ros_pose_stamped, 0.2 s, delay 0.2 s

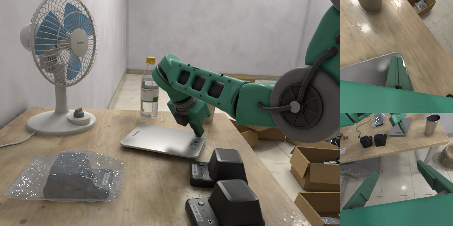R 424 -21 952, -23 75 -62, 96 28 -2, 104. L 405 380 759, 44 -37 -82, -64 -77 0, 0. Base. Camera -388 409 1085, 95 8 -32, 11 -99 6
right_pose: {position: {x: 0.4238, y: -0.0206, z: 0.9522}, orientation: {x: -0.542, y: -0.718, z: -0.256, w: 0.354}}
right_gripper: {position: 0.1040}
left_pose: {position: {x: 0.4052, y: 0.3802, z: 0.7592}, orientation: {x: 0.896, y: -0.326, z: 0.283, w: 0.104}}
left_gripper: {position: 0.0000}
base: {forward: 0.0000, left: 0.0000, turn_left: 0.000}

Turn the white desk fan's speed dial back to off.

right_pose: {position: {x: 0.4238, y: -0.0205, z: 0.9525}, orientation: {x: -0.542, y: -0.718, z: -0.256, w: 0.354}}
left_pose: {position: {x: 0.4021, y: 0.4070, z: 0.8057}, orientation: {x: 0.876, y: -0.398, z: 0.264, w: 0.057}}
base: {forward: -0.0001, left: 0.0000, turn_left: 0.000}
